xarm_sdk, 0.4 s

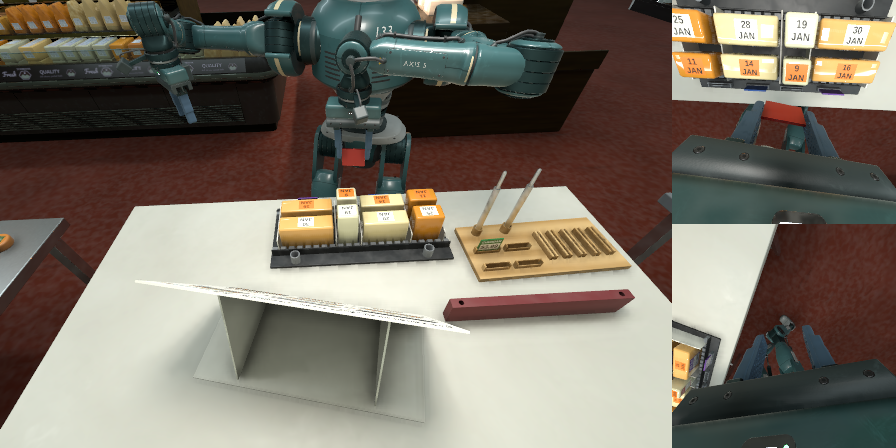R 300 -422 231, 0 1 -100, -59 -81 -1, 49. L 358 32 204, 0 1 -100, 8 -100 -1, 53. Base. Camera 947 125 595, -67 -16 -73, -21 98 -2
right.set_servo_cartesian([299.7, -421.7, 231.2, -179.7, 0.2, -36.2])
right.set_gripper_position(378)
left.set_servo_cartesian([357.9, 32.4, 204.5, -179.1, -0.1, 4.4])
left.set_gripper_position(411)
base.move(0.0, 0.0, 0.0)

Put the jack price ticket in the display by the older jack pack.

right.set_servo_cartesian([299.8, -421.2, 231.1, -179.7, 0.2, -36.2])
left.set_servo_cartesian([346.1, 9.9, 110.5, -179.8, -0.5, 14.3])
left.set_gripper_position(374)
base.move(0.1, -0.1, 0.0)
